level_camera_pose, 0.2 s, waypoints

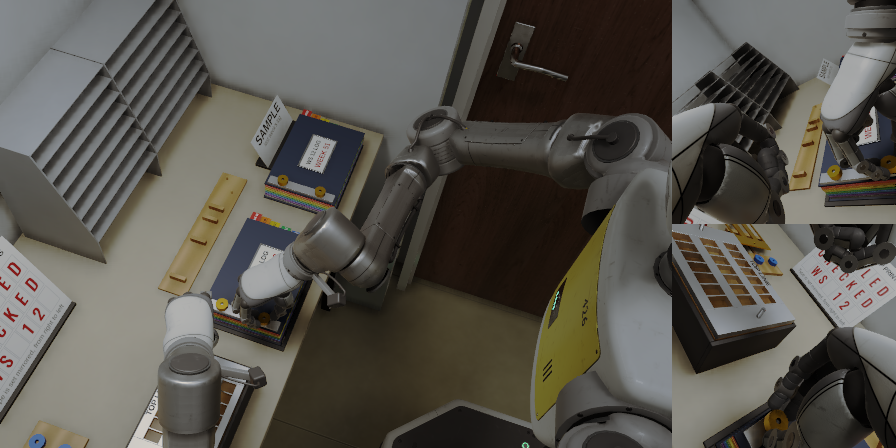R -44 1060 533, 0 100 2, -98 1 -20, 17, tips 16 33 134, 26 66 135, 6 66 135, -11 47 60. L -135 968 458, -5 96 26, 20 27 -94, 0, tips 25 -69 93, 24 -57 110, 6 -43 69, -11 -41 63. Base. Camera 1128, 6 82 57, 100 -8 0
R489765383500600502402501480017t500500500i500500500m500500500r500500500 L466742365495596526520527406000t500500500i500500500m500500500r500500500 B500500500

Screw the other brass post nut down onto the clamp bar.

R489765384500600501425501433021t500498500i500503499m500503500r499499501 Lt498504509i499507466
